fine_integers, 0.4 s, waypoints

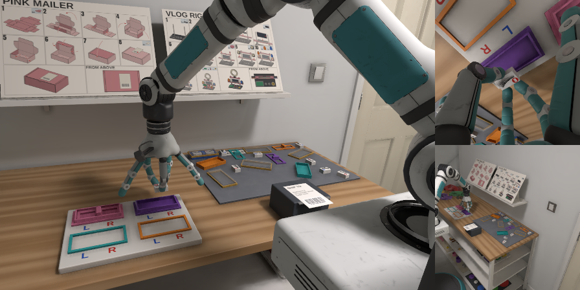R 555 314 81, 0 -1 -100, 100 -3 0, 23, tips 0 -20 146, 102 -33 138, 11 15 146, -11 15 146, -102 -33 137. Base. Camera -149 446 453, 87 -36 -34, -37 -93 4
55507,31386,8070,22518,21780,-115,2264,0,-1970,14611,10164,-3301,13830,1132,1547,14629,-1132,1537,14600,-10227,-3345,13745,0,0,0

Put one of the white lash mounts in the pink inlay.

55170,42065,7668,22400,22005,-8,1870,0,-1743,14462,10185,-3325,13813,1196,1341,14588,-1173,1343,14532,-10191,-3343,13768,-15,15,2
